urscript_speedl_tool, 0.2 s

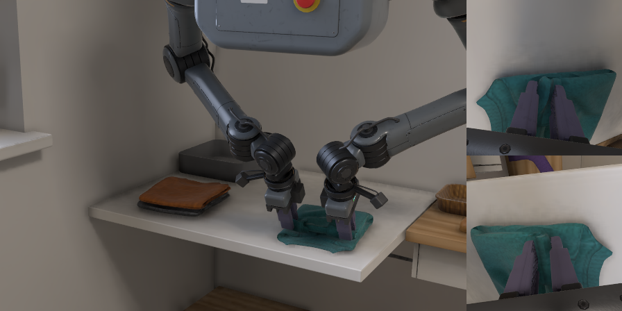R 262 567 1498, 21 87 45, -38 49 -78, 19. L 137 564 1554, 21 87 45, 37 -50 78, 19. Base. Camera 603, 0 26 97, 100 -1 0

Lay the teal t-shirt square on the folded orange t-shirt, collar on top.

speedl(in_tool([-0.002, 0.024, -0.016, -0.13, 0.03, -0.01]), a=5) # right
rq_move(203) # right
speedl(in_tool([0.000, -0.024, -0.016, 0.17, 0.00, 0.00]), a=5) # left
rq_move(203) # left
set_base([0.000, 0.000, 0.00])
